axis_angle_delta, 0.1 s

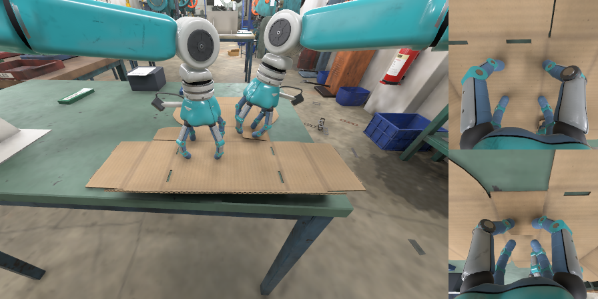R 543 -64 27, 1 27 -96, -69 70 19, 42, tips 0 -28 123, 27 0 123, 0 28 123, -28 0 123. L 480 49 15, 0 0 -100, 73 69 0, 82, tips 0 48 124, 47 0 123, 0 -47 123, -48 0 123. Base. Head 0 40. Camera 160 0 269, 77 0 -64, 0 -100 0

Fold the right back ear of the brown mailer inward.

right position: 0.1 0.0 -0.1; rotation: 0.04 1.00 0.00 0.1; gripper: 4.3; thumb: 0.0 -0.1 0.0; index: 0.0 0.0 0.0; middle: 0.0 0.0 0.0; ring: 0.0 0.0 0.0
left position: -0.3 0.3 -1.4; rotation: 0.81 -0.57 -0.09 0.5; gripper: 8.4; index: 0.3 0.0 0.1; middle: 0.0 -0.2 0.1; ring: 0.6 0.0 0.0
base: 0.0 0.0 0.0
